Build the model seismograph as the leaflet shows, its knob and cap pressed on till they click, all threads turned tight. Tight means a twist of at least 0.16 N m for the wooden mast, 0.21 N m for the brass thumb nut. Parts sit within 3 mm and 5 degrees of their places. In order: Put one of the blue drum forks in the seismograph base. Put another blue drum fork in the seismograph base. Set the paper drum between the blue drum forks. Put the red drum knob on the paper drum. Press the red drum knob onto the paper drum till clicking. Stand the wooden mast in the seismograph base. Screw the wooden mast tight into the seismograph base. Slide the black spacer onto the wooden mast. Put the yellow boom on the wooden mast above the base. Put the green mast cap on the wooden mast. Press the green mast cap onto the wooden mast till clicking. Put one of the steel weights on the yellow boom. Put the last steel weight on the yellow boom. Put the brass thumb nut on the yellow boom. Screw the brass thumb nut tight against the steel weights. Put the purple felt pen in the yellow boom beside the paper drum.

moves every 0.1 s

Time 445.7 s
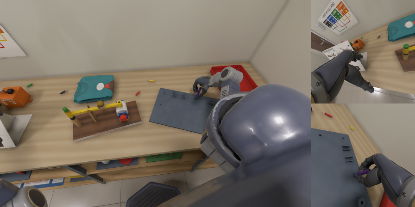C553 R562650383500600500451500587018t515530624i524563625m507563625r490540566l479539559e563623291 L368602304500600500557500418096t515512623i521394624m504394625r487393622l472396602e412610246

Rt500504500i500495500m500495500
Rt500504500i500495500m500495500
Rt500505500i500495500m500495500
Rt500505500i500495500m500495500
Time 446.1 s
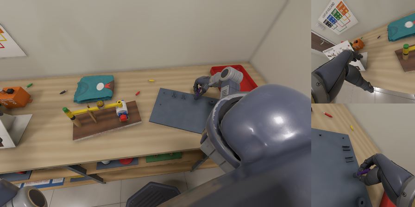C553 R562650383500600500451500587007t515535625i524557626m507557626r490540566l479539559e563623291 L368601304500600500557500418096t515512623i521394624m504394625r487393622l472396602e412610246

Rt500505500i500495500m500494500
Rt500501500i499495500m500499500
Rt500506498i499498499m499498498
Rt501511496i498497498m499496497r500500497l500500497
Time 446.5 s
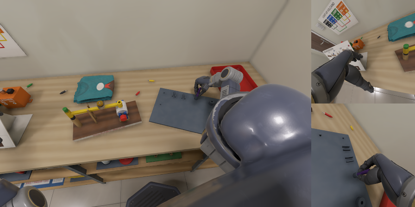C553 R562649383500600500451500587005t515535625i524554626m506555625r490540566l479539559e563623291 L368602304500600500557500418096t515512623i521394624m504394625r487393622l472396602e412610246

Rt501509497i499498498m500496498
Rt501506498m500497499r500500497
Rr500500497l500500498
Rl500500498
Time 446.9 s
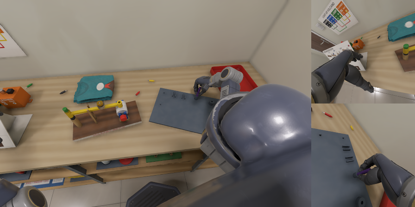C553 R562650383500600500451500587004t515536624i524555625m506555626r490540561l479539555e563623291 L368601304500600500557500418096t515512623i521394624m504394625r487393622l472396602e412610246

Rt500506498r500501498l500501498
R500498499
R500492499
R499484499r499501499l500501499
R498476498e509494505
